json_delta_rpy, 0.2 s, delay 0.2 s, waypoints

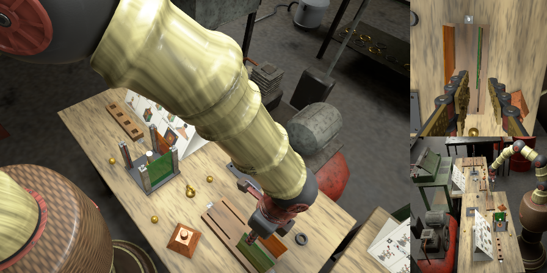R 399 -433 201, 0 2 -100, -99 11 0, 28. Camera 139 -424 863, 51 34 -79, 61 -79 6

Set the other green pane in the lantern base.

{"arm": {"position": {"x": -2.5, "y": -32.9, "z": -1.6}, "rotation": {"roll": -0.4, "pitch": 0.2, "yaw": -4.5}}}
